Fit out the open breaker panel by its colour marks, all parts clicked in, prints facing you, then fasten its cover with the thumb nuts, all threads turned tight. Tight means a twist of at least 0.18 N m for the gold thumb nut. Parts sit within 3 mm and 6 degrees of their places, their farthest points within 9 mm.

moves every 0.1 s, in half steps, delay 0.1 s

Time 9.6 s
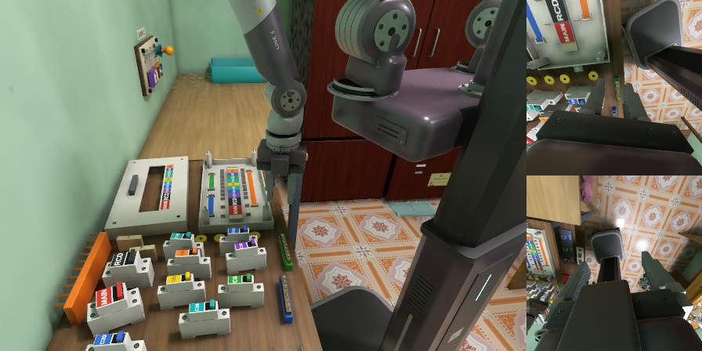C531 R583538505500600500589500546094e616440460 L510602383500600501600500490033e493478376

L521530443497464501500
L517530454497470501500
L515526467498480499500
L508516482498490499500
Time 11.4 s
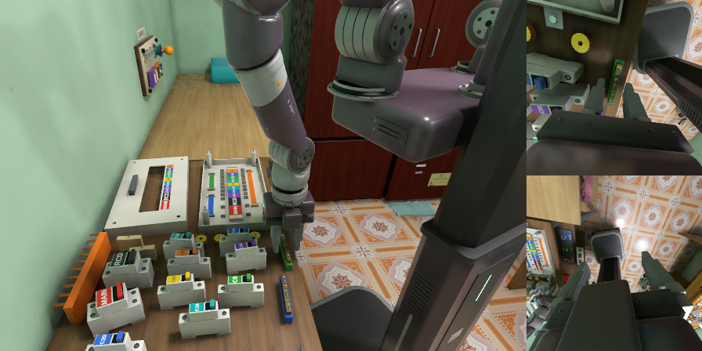C531 R583538505500600500589500546094e616440460 L512624369501600500599499513033e495500356

L502506501
hold
L502498501500500500466
hold
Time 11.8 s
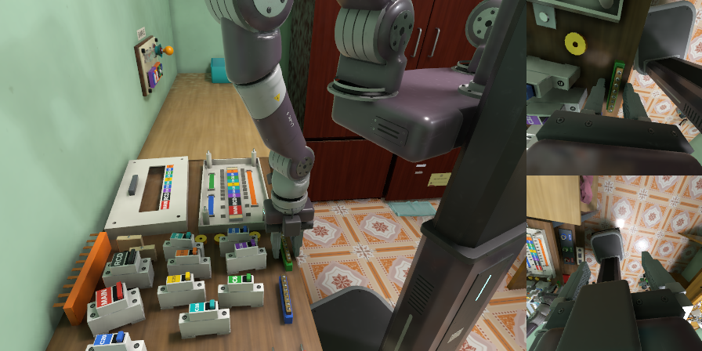C531 R583538505500600500589500546094e616440460 L512625369500600500599500513033e495502356

hold
hold
hold
hold
L500480500
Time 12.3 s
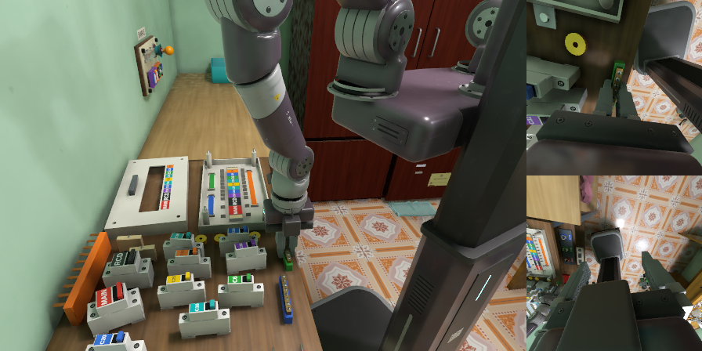C531 R583538505500600500589500546094e616440460 L512625369501600500599499513013e495502356

L499456502
L497434510
L490420522500500500500
L473424542
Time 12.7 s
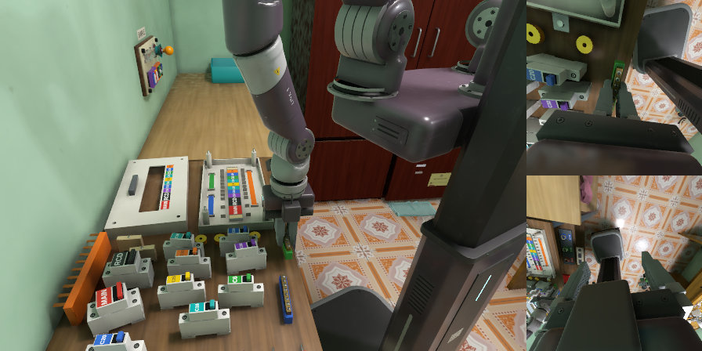C531 R583538504500600500589500546094e616440460 L511612371500600500599500513013e495488361

L461440560
L451466573
L446488582
L442504584
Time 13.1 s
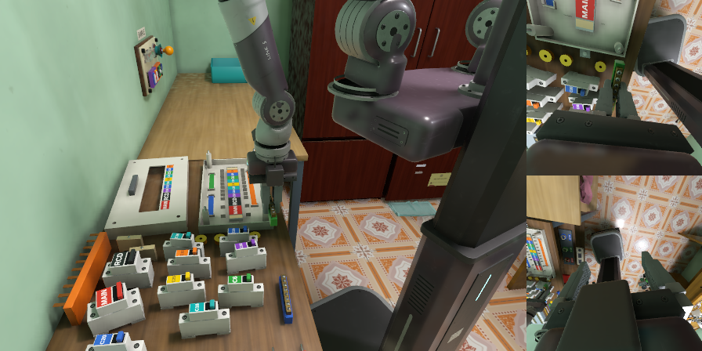C531 R583538505500600500589500546094e616440460 L501604386500600499599500513013e490478385

L443510583502500501500
L445512584
L445514584
L443514583
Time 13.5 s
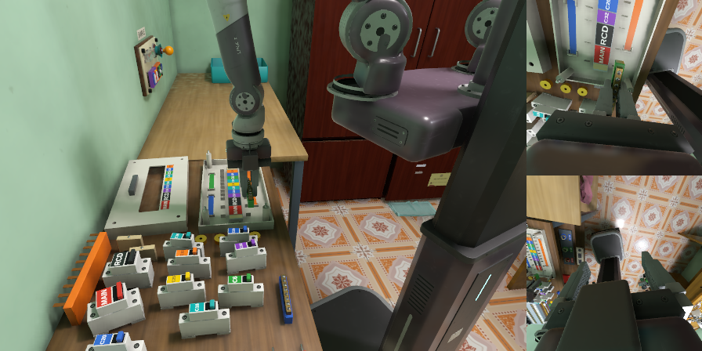C531 R583538505500600500589500546094e616440460 L488607404500600500599500513013e487480405

L443512583
L442512584500500500500
L443514583
L443516583
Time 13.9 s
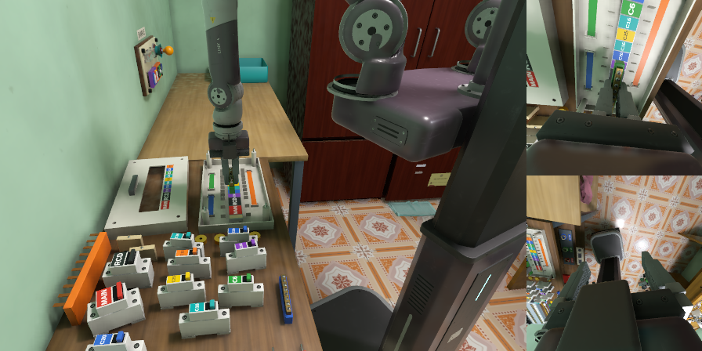C531 R583538505500600500589500546094e616440460 L476610422501600499599499514013e486484418

L445516584
L447516580
L451518573
L464520555
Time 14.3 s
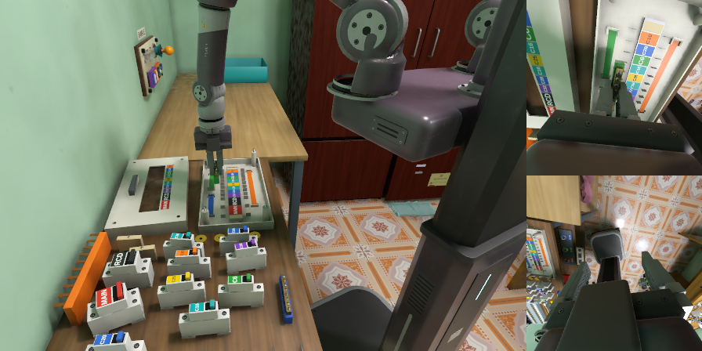C531 R583538505500600500589500546094e616440460 L464613439501600499599499513013e484491428

L479518536
L493510517
hold
hold
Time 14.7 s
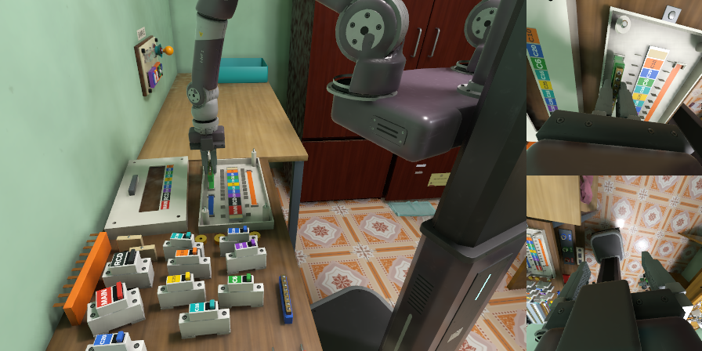C531 R583538505500600500589500546094e616440459 L461616444501600500599499513013e484495430

hold
hold
hold
L500510500
L502522501499502502500
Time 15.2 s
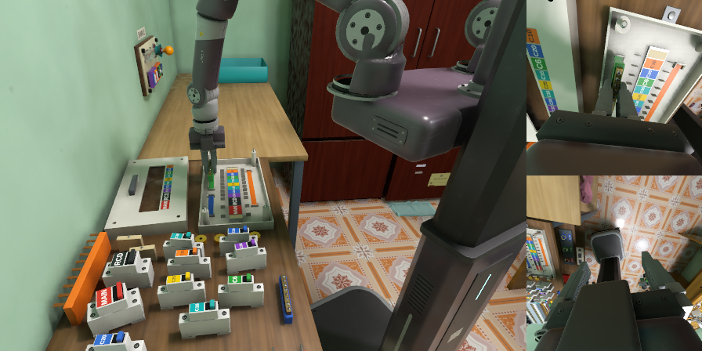C531 R583538505500600500589500546094e616440460 L461617444501600500599499513013e484496431

L503526499
L503524499
L501520498
L503516499
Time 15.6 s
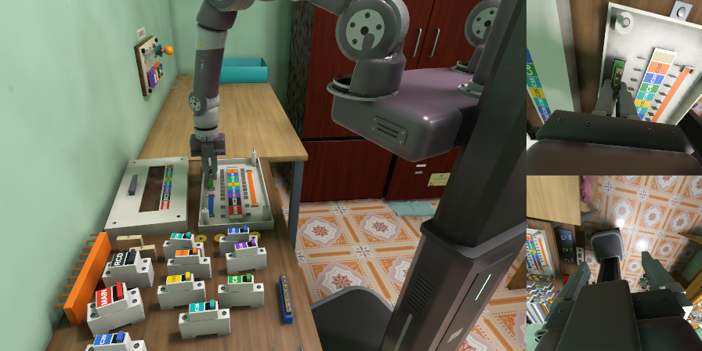C531 R583538505500600500589500546094e616440460 L461623444500600499599500512013e483501431

L503516499
L501520498500500500500
L501522498
L501520498
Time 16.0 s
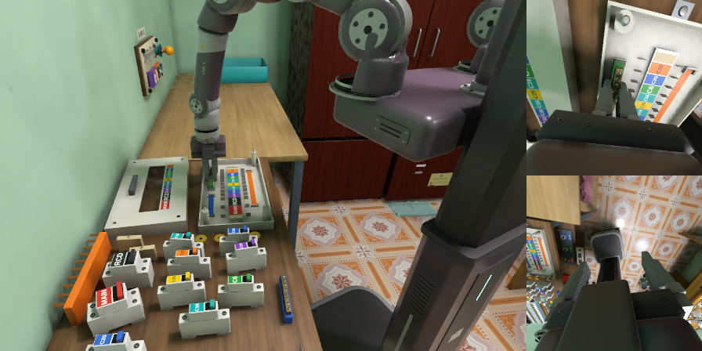C531 R584538505500600500589500546094e616440460 L461623444500600500599500512013e483502431

L501514498
L501508498
L501502498
L501496498
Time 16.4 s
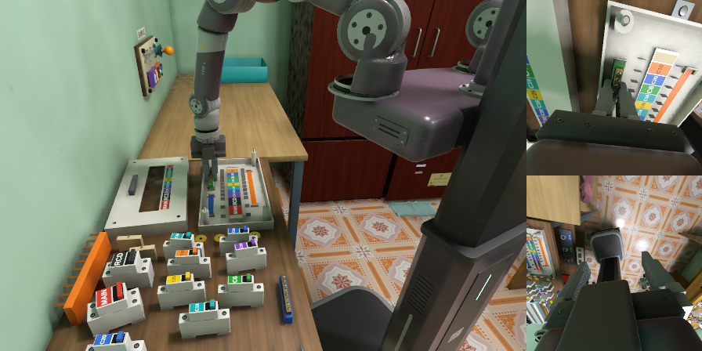C531 R583538505500600500589500546094e616440460 L461623444500600500599500512013e483501431

L501494498
hold
hold
hold
L500494500498500499510
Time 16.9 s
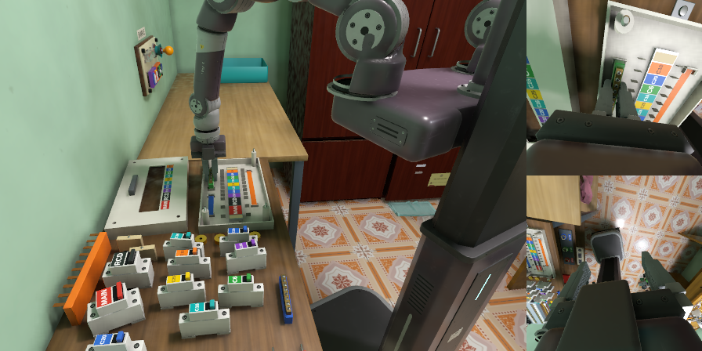C531 R583538505500600500589500546094e616440459 L461623444500600500599500512013e483501431

L500494500498500499506
hold
L503498499500500500500
L504496498
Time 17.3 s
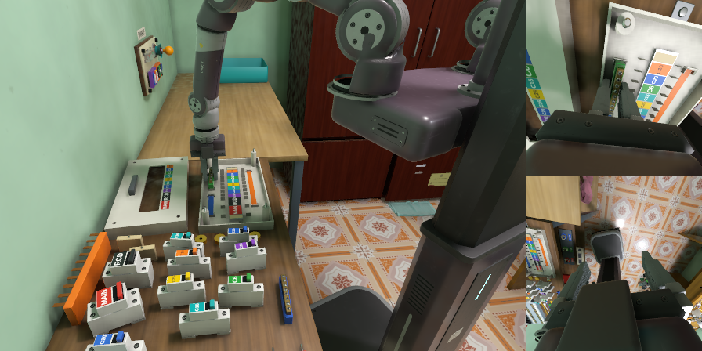C531 R583538505500600500589500546094e616440460 L461623444500600500599500512019e483500431

L504478498
L504458498
L508436486
L515426470500500500515
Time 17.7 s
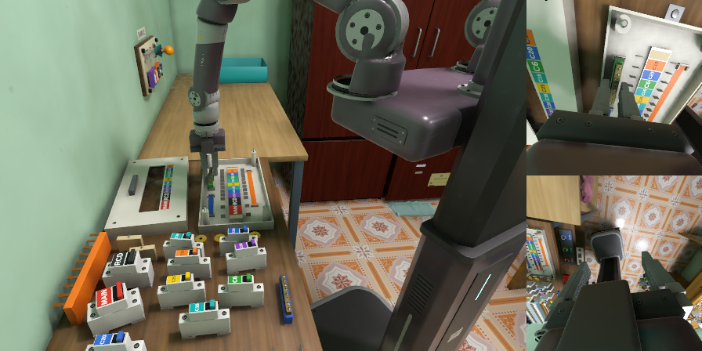C531 R583538505500600500589500546094e616440460 L462615443500600500599500512019e484493430

L528440444
L541462422
L545480410
L548490405499502497500
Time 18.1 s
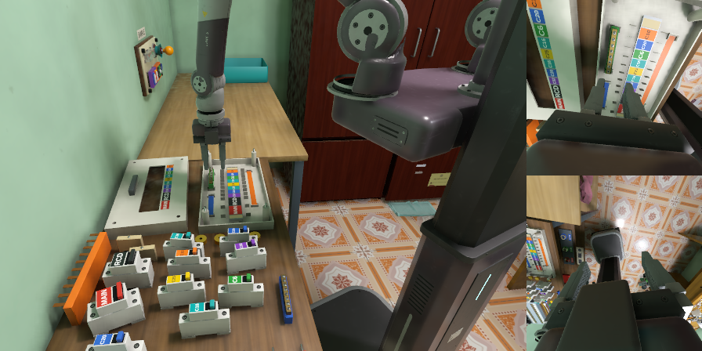C531 R583538505500600500589500546094e616440460 L469606428500600500599500512034e486482420

L549496403
L549498403
L549496403500502500500
Re500498500 L549496403e489492422
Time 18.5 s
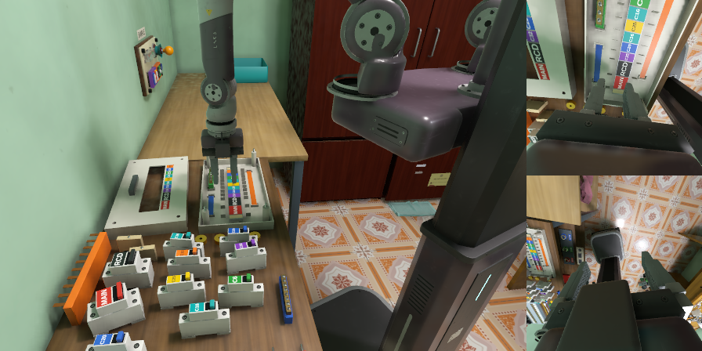C531 R583538505500600499589500546094e616440460 L480605405500600500599500511034e485479406

L548494405
L548494405
L548496405
L548496405
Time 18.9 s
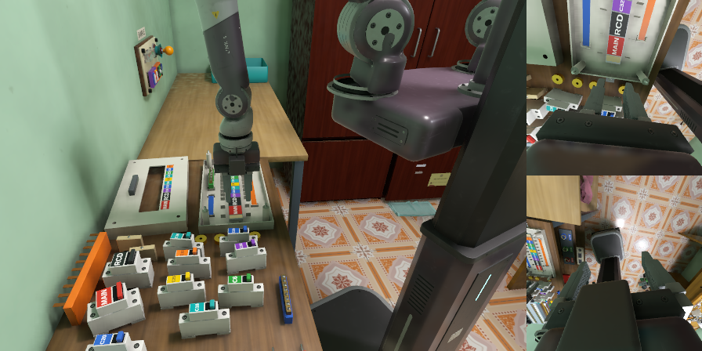C531 R583538505500600499589500546094e615440460 L488604387500600501599500511034e486478387

L548496405500502500500
L548496405
L550496406
L548498405
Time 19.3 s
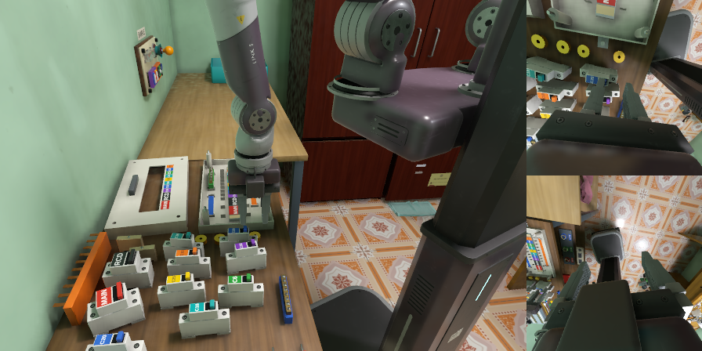C531 R583538505500600500589500546094e616440460 L498604367500600501600500510034e494477364

L548500405
L545504406497502501500
L544516412
L538528423
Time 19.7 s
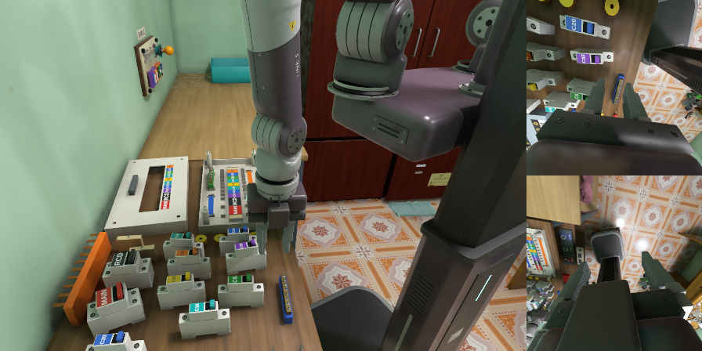C531 R583538505500600500589500546094e615440460 L507605347499600501600500509034e507479347

L526536448
L512536475
L505522491
hold
